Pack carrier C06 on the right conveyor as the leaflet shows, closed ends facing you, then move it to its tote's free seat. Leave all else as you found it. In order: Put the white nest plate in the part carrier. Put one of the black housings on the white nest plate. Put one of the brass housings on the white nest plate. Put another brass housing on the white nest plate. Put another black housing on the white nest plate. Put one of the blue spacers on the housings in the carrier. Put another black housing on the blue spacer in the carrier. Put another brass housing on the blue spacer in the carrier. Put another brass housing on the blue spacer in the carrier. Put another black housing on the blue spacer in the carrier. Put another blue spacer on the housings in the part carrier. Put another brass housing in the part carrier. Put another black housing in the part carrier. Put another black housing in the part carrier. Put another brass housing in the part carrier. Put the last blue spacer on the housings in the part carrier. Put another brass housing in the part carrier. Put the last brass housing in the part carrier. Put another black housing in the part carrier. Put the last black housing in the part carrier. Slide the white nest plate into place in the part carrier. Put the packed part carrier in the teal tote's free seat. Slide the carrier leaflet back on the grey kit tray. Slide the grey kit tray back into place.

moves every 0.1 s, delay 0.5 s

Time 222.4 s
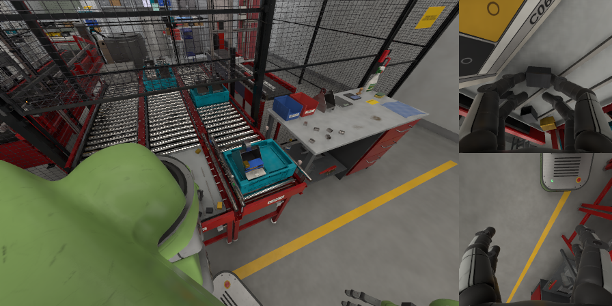C545 R608670245500600500427500568126t518426647i518574647m482574647r482426647e545635211 L450713363515599492543500590032t518524646i518477646m482480645r482519645e465632298 E543546

L543459514499491499500
L546463515499490499500
L548466516500490498500
L549468517500491498500
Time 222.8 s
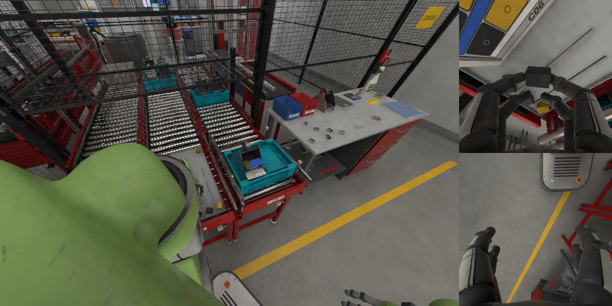C545 R608670245500600500427500568126t518426647i518574647m482574647r482426647e545635211 L453700365516599494540500592031t518524646i518477646m482483645r482517645e466629295 E543546

L550470518500492499500
L552473518500492499500
L553477519500491499500
L554479521500490498500
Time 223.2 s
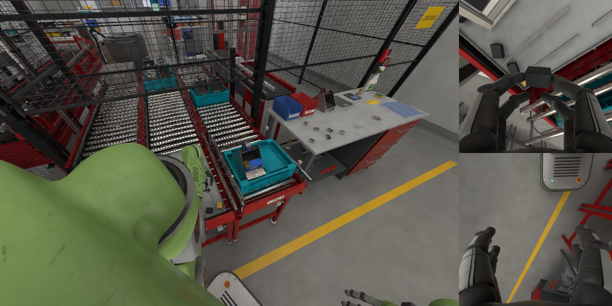C545 R608670245500600500427500568126t518426647i518574647m482574647r482426647e544635211 L471682371516599495527500596031t518524646i518477646m482483645r482517645e469625297 E543546

L553482523500488498500
L552486525501485499500
L548491527501482499500
L543496527501480498500
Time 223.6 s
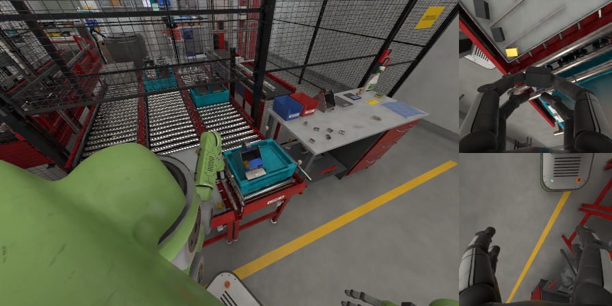C545 R608670245500600500427500568126t518426647i518574647m482574647r482426647e544635211 L490670378517598497516500599031t518524646i518477646m482483645r482517645e474621305 E543546

L535499524502481498500
L527501520502484499500
L517502513501489499500
L509503507501494499500
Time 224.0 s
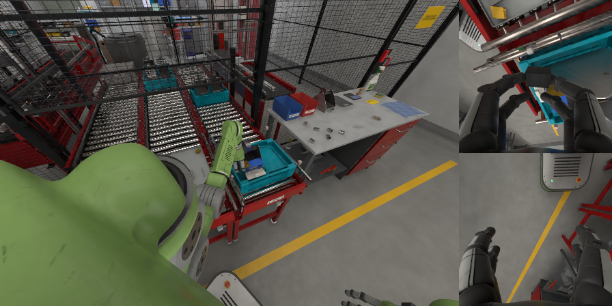C546 R608670245500600500427500568126t518426647i518574647m482574647r482426647e544635211 L516662389518598501496500600031t518524646i518477646m482483645r482517645e483618317 E543546

L503503503
hold
hold
hold
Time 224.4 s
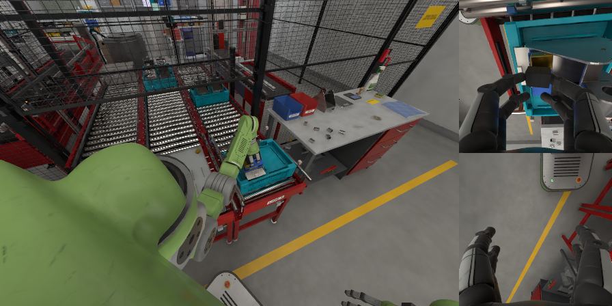C546 R607670244500600500427500568126t518426647i518574647m482574647r482426647e544635210 L533661400518598506469500595031t518524646i518477646m482483645r482517645e492616327 E543546

L500499499501500500500
hold
hold
hold
